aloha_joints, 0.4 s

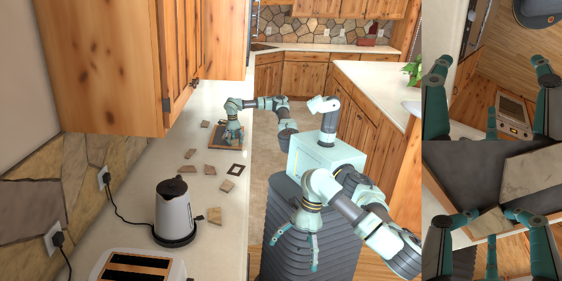R joints 72 121 -78 99 -118 112 -69, 111 -668 30, -11 3 -99, -98 -19 10, 54, tips 0 -35 146, 30 17 146, -31 18 146. L joints 101 66 -68 131 -131 141 -143, 363 319 148, 17 5 -98, -89 -42 -18, 142, tips 0 82 147, 71 -41 147, -71 -41 147. Torso joints 317. Base. Camera 901 911 891, -33 -83 -44, -93 37 1
[1.760, 1.154, -1.185, 2.286, -2.278, 2.465, -2.495, 1.00, 0.000, 0.082, 0.147, 0.071, -0.041, 0.147, -0.071, -0.041, 0.147, 1.256, 2.112, -1.356, 1.725, -2.068, 1.952, -1.207, 0.38, 0.000, -0.035, 0.146, 0.030, 0.017, 0.146, -0.031, 0.018, 0.146, 0.317, 0.000, 0.000, 0.000]

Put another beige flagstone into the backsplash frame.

[1.760, 1.155, -1.185, 2.286, -2.278, 2.465, -2.496, 1.00, 0.000, 0.082, 0.147, 0.071, -0.041, 0.147, -0.071, -0.041, 0.147, 1.239, 2.117, -1.326, 1.726, -2.065, 1.970, -1.215, 0.42, 0.000, -0.039, 0.146, 0.033, 0.019, 0.147, -0.034, 0.020, 0.147, 0.317, 0.000, 0.000, 0.000]
